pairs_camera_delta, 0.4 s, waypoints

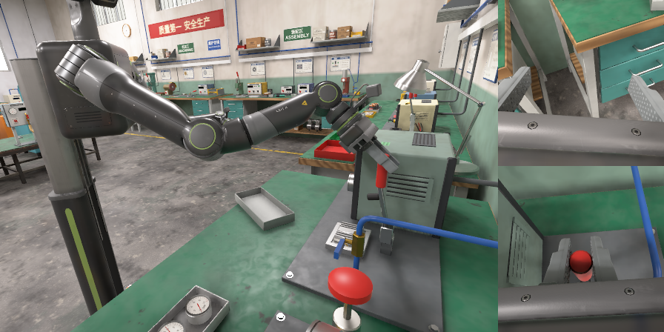R 314 -3 589, 67 73 -15, -53 32 -78, 21. L -32 -154 1390, 64 55 -54, -77 44 -46, 110. Camera 445, -6 -94 -34

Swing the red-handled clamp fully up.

R: position x=+2 y=+3 z=+0 rotation rx=-0.4 ry=+0.1 rz=-0.4 grip=+21 | L: position x=+1 y=+0 z=+0 rotation rx=+0.0 ry=-0.1 rz=+0.0
